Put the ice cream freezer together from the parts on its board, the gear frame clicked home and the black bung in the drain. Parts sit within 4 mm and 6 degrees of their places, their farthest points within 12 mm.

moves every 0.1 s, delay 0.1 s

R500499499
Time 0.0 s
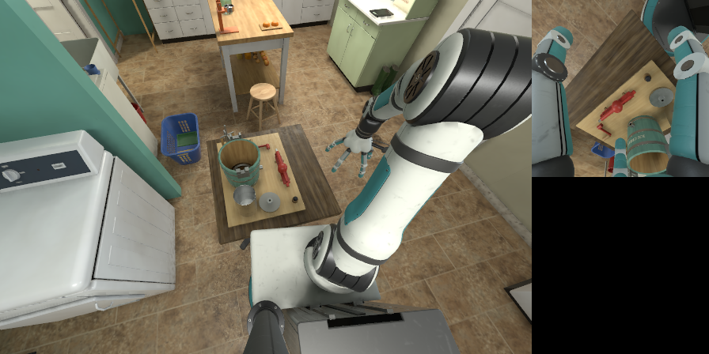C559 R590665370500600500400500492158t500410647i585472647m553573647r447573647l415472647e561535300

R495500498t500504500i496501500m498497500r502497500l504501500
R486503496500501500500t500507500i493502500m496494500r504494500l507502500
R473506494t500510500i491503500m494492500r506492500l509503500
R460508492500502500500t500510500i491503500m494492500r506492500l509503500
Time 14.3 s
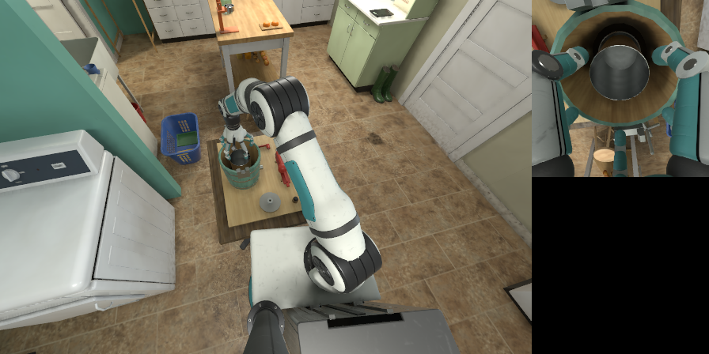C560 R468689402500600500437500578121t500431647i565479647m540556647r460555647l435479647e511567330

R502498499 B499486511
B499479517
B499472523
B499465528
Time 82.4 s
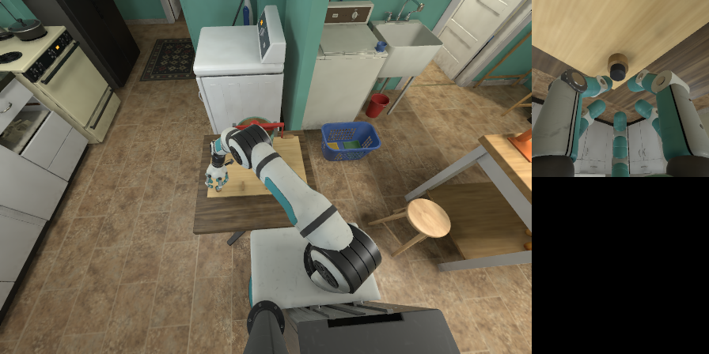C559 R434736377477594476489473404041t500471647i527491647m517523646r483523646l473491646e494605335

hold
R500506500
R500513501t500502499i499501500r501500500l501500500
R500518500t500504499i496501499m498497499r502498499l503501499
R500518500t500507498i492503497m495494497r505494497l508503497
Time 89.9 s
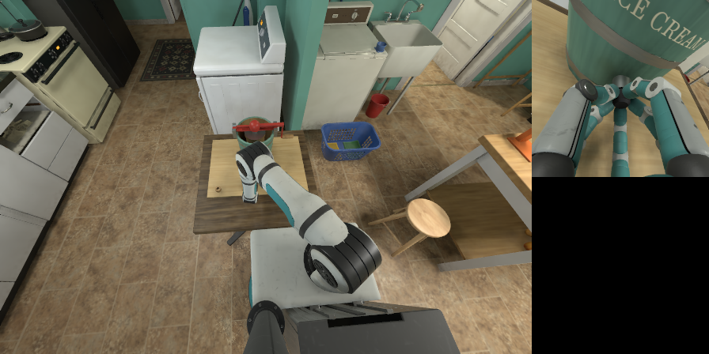C559 R489743412509530595589541479019t500484647i517495645m510515647r489515646l484496646e495624338

R501498500i501500500m500501500r500501500l499500500
R501498500
Rt500499499i501499499m500500499r500501499l499500499
R501498499t500501500i500499500r500499500l501500500
R501497494t500497500i503499500m502502500r498502500l498499500
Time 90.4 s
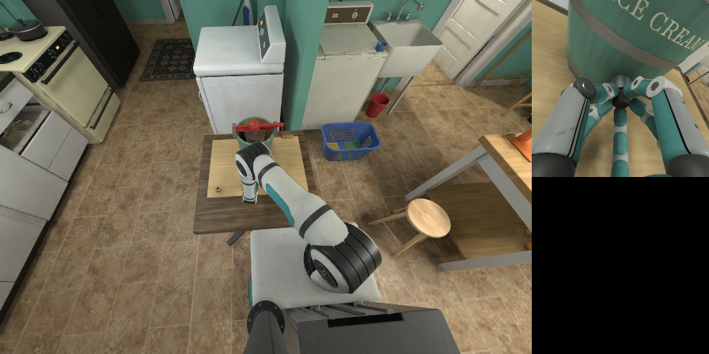C559 R489743412509530595589541479023t500482647i519494645m511517647r488516646l482495647e495624337

R500496488t500492500i507498501m504505499r496506500l493497499
R498492483t500489500i511496502m506507500r494509500l489496499
R496488482i509497501r496506500l492497500
R493482482t500496500m503503500
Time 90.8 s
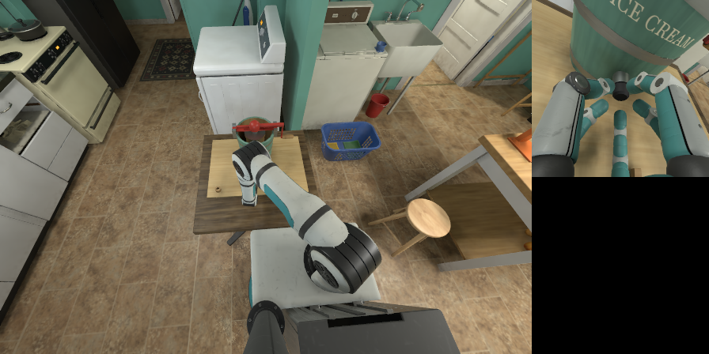C559 R488741407509529595589541479038t500473647i526492646m515522647r484522646l475492646e493622336

R492478482i501499500
R492480485i499500500
R495486490
R498492495
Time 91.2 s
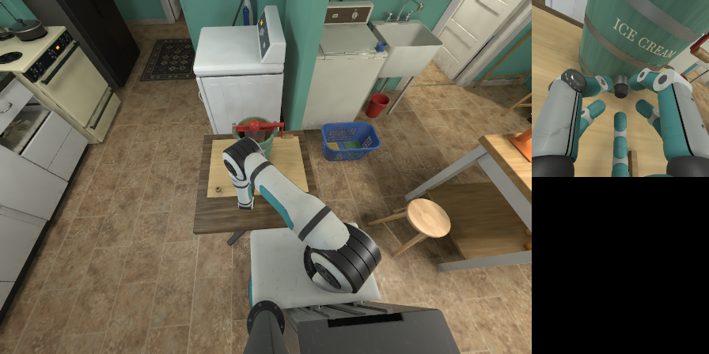C559 R485733400509530595589541479042t500471647i529490646m517524647r483524646l473491646e488614332

hold
R501499499
hold
hold
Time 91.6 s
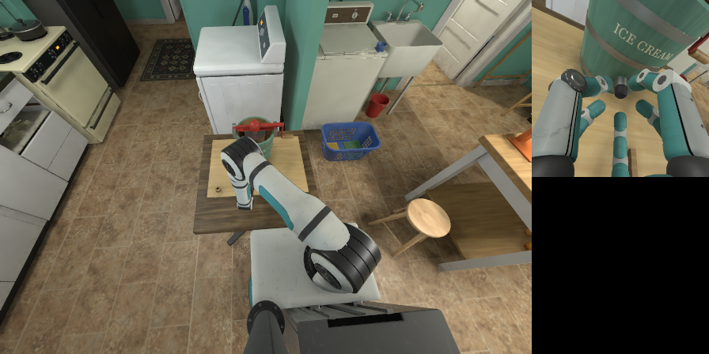C559 R484732399509530595589541479042t500471647i528491646m517524647r483524646l473491646e487612331

hold
hold
hold
hold
